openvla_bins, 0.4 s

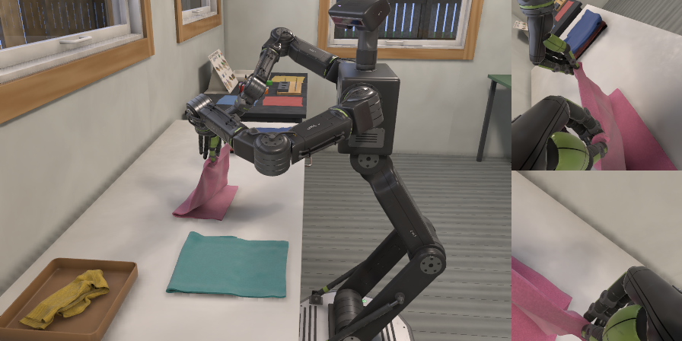R -105 -112 1681, 1 91 42, -96 -10 25, 0, tips 17 35 124, 22 51 126, 5 44 124, -13 47 122, -28 49 109. L -141 -37 1475, -9 92 39, -20 37 -91, 0, tips 18 -50 122, 22 -66 125, 5 -63 125, -13 -59 122, -27 -62 109. Base. Camera 1534, 0 -93 -38

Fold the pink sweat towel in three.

148 148 132 128 131 130 0 128 128 128 128 128 128 128 128 128 128 128 128 128 128 128 148 148 132 128 132 130 0 128 128 128 128 128 128 128 128 128 128 128 128 128 128 128 128 128 128
